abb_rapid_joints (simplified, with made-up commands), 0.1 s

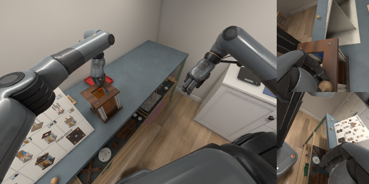R joints -14 76 27 114 122 -101 -76, 369 -400 244, -1 1 -100, -17 99 1, 54, tips 17 11 123, 27 82 125, 6 82 125, -13 40 67. L joints 88 12 -72 42 95 -106 -156, 644 10 199, 28 -13 -95, 87 -39 30, 22, tips 17 -27 124, 25 -65 125, 6 -66 124, -13 -42 57. Torso joints 738. Base. Camera 123 -27 640, 61 -23 -76, -35 -94 0
T_ROB_R: MoveAbsJ [-14.1,76.5,27.4,113.8,121.8,-101.3,-75.8], v10, fine, tool0;
T_ROB_R: g_MoveTo 54.2;
T_ROB_R: Set_thumb [16.7,11.1,123.5];
T_ROB_R: Set_index [26.7,81.9,124.6];
T_ROB_R: Set_middle [5.6,81.7,124.9];
T_ROB_R: Set_ring [-13.1,40.1,66.6];
T_ROB_L: MoveAbsJ [88.2,12.0,-71.8,42.5,94.7,-106.3,-156.3], v10, fine, tool0;
T_ROB_L: g_MoveTo 21.7;
T_ROB_L: Set_thumb [16.9,-27.2,123.5];
T_ROB_L: Set_index [25.1,-64.6,125.2];
T_ROB_L: Set_middle [5.6,-66.3,124.3];
T_ROB_L: Set_ring [-13.5,-41.8,56.8];
Set_torso [738.3];
Set_base [0.0,0.0,0.0];

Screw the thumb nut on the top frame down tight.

T_ROB_R: MoveAbsJ [-14.1,76.5,27.3,113.8,121.8,-101.3,-75.8], v10, fine, tool0;
T_ROB_R: g_MoveTo 54.6;
T_ROB_R: Set_thumb [16.8,11.3,123.5];
T_ROB_R: Set_index [27.1,82.4,124.6];
T_ROB_R: Set_middle [5.6,81.0,124.9];
T_ROB_R: Set_ring [-13.2,40.3,66.5];
T_ROB_L: MoveAbsJ [87.5,11.3,-67.4,38.4,96.9,-104.1,-134.1], v200, fine, tool0;
T_ROB_L: g_MoveTo 26.9;
T_ROB_L: Set_thumb [16.9,-23.2,123.5];
T_ROB_L: Set_index [25.6,-68.6,125.2];
T_ROB_L: Set_middle [5.6,-69.8,124.3];
T_ROB_L: Set_ring [-13.5,-41.8,57.8];
